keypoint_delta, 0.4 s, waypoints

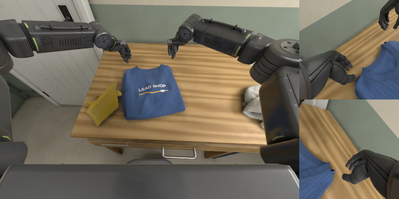R 122 405 548, 2 100 -5, -26 5 97, 20, tips 13 23 104, 18 56 105, 3 55 105, -11 56 102, -23 57 92. L -114 402 510, 25 97 -7, -19 -3 -98, 20, tips 12 -23 104, 17 -56 105, 3 -56 105, -10 -56 102, -23 -57 92. Base. Head 0 57. Camera 638, 0 84 54, 100 0 0

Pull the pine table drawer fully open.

R503488495497502507495498516t500500500i499501501m500500500r500500500l500500500 L510485498479506506483504505t500500500i500499500m500500500r500501500l500500500 B500500500
